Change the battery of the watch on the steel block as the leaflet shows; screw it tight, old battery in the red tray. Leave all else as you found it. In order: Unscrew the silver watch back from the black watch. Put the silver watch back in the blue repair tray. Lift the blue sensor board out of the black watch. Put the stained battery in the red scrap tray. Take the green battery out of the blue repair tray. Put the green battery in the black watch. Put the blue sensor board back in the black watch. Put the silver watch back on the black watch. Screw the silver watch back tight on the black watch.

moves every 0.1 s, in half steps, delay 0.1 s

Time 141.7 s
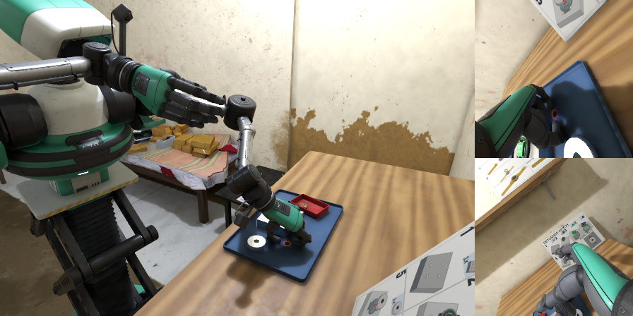C523 R489524386588535533533507406096t515488623i521606624m504606625r487607622l472604602e387514327 L530625400507597525404500529017t516476606i517430607m506456574r490460566l478461560e503556478

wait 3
L500500500500500498500
L500502500500500496500i499499501
L498504502498500494500
L498502502i499498501
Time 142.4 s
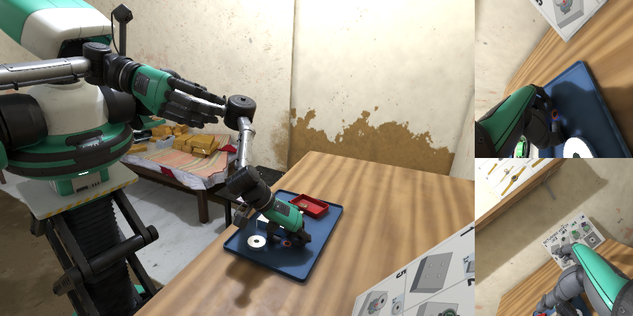C523 R489524386588535533533507406096t515488623i521606624m504606625r487607622l472604602e387514327 L530625400509597524404502529017t516476606i517430607m506456574r490460566l478461560e503557478

hold
Lt501501500
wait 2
Lt500496501i500504501
hold
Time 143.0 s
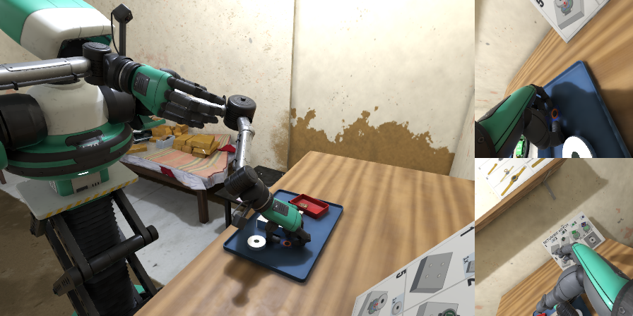C523 R488524386588535533533507406096t515488623i521606624m504606625r487607622l472604602e387514327 L530625400510597524404503529017t517476606i517430608m506456574r490460566l478461560e503557479

Li501505500
Lt501498500i501505500
Lt501498500i501505500
Lt500499500i500503500
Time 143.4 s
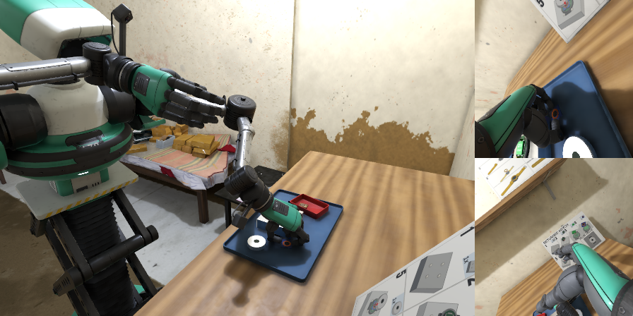C523 R488524386588535533533507406096t515488623i521606624m504606625r487607622l472604602e387514327 L530625400510597524404503529012t517472607i518435608m506456574r490460566l478461560e503557479

Lt500500499i500502499m500500499r500500499l501500499
Lt500499498i500503498m500500497r500500497l501500497
L500502500t501497499i501504499
Lm500500497r500500497l500500497
Lm500500497r500500497
Li500505498m500500497l500499498
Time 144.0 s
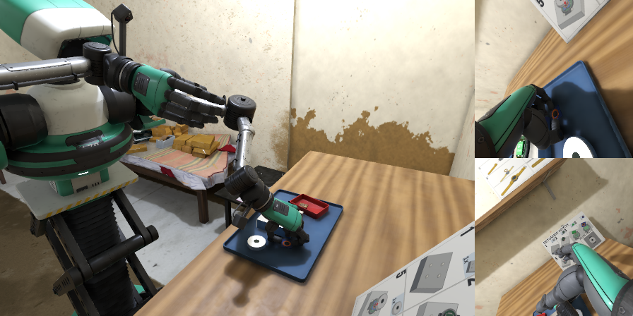C523 R488524386588535533533507406096t515488623i521606624m504606625r487607622l472604602e387514327 L530625400510597524404503529011t517472606i518435608m506456570r490460562l479461556e503557479

hold
L500502500t500498499m500500498r500499499l500499498
L500500500i501504498
L500496500r500498499l501500500
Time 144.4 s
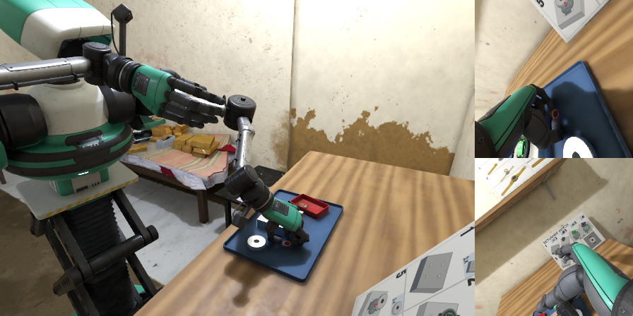C523 R488524386588535533533507406096t515488623i521606624m504606625r487607622l472604602e387514327 L530625400510597524404503529011t517472606i517435608m506456568r490460560l478460554e503557479

L500490500t500499499
L500486500t500499500
L500486500t500499500i500502500m500500501
L500488500t500497501i500502502m500500507r500502507l500501506
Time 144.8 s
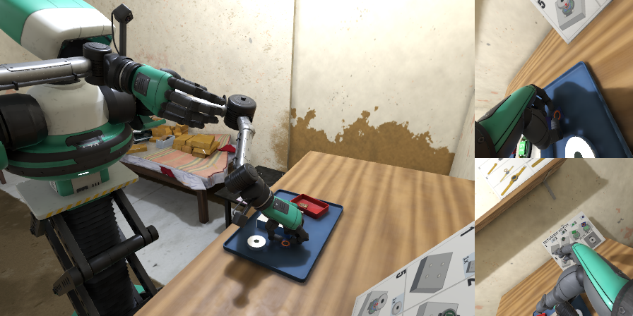C523 R489524386588535533533507406096t515488623i521606624m504606625r487607622l472604602e387514327 L530623400510597524404503529008t517470606i518439606m506456567r490458560l479460554e503556479

Lt500496501i500503502m500500507
Lt500496501i500504501r500501505l500501504
Lt500496500i500505500
Lt500497500i501506500
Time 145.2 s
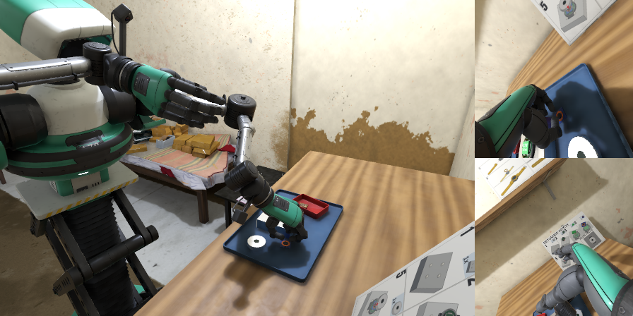C523 R489524386588535533533507406096t515488623i521606624m504606625r487607622l472604602e387514327 L530622400510597524404503529001t517466607i518443608m506457574r490460566l479461560e503556479

Lt500497499i501505499
Lt500501499i500497499
Lt500507501i498488499
Lt500512501i498483500
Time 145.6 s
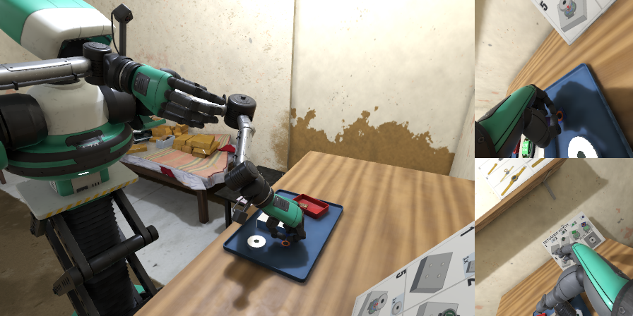C523 R489524386588535533533507406096t515488623i521606624m504606625r487607622l472604602e387514327 L530622400510597524404503529000t517464606i519445607m506456574r490460566l479461560e503556479

hold
Lt499506500i499494500
Lt500503499
hold
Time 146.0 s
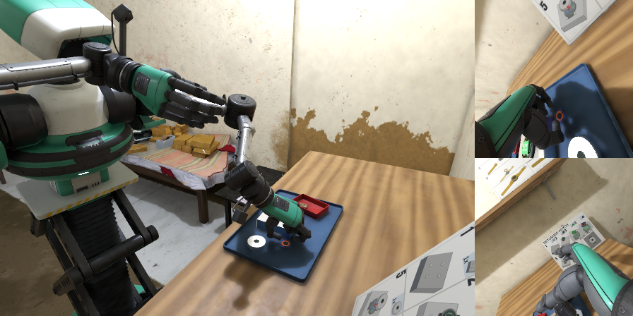C523 R489524386588535533533507406096t515488623i521606624m504606625r487607622l472604602e387514327 L530622400510597524404503529017t517476607i517430608m506456574r490460566l479461560e503556479

L498502500
L498506500500498502500
L498510500
L498510500
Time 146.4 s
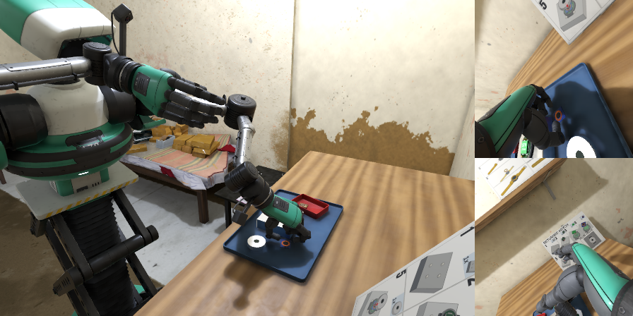C523 R489524386588535533533507406096t515488623i521606624m504606625r487607622l472604602e387514327 L530623400509597524404502528018t517477606i517430607m506456574r490460566l479461560e503556479

L500508500
L500506500
L500506500
hold
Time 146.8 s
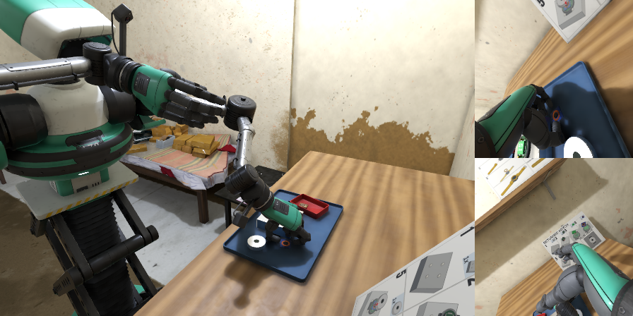C523 R489524386588535533533507406096t515488623i521606624m504606625r487607622l472604602e387514327 L530625400509597524404502528018t517477606i517430607m506456574r490460566l479461560e503557479

L500504502
L500504500
hold
L500500500
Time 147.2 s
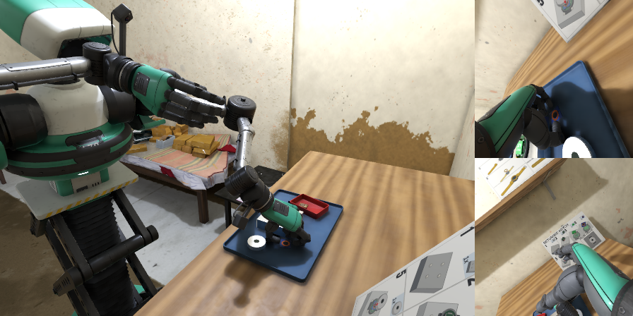C523 R488524386588535533533507406096t515488623i521606624m504606625r487607622l472604602e387514327 L530625400509597524404502528018t517477606i517430607m506456574r490460566l479461560e503557478

hold
hold
Li500499501
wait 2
Lt500495500i500505500
hold
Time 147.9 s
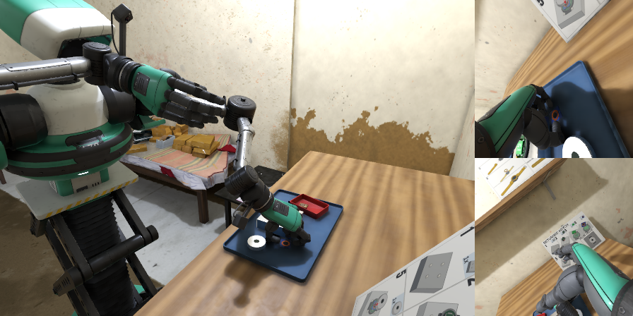C523 R489524386588535533533507406096t515488623i521606624m504606625r487607622l472604602e387514327 L530625400509597524404502528018t517477606i517430608m506456574r490460566l479461560e503557478

Li501505500
L498500502t500498500i500505500
Lt500500501i500502500
Lt500501499r500500499l500500499
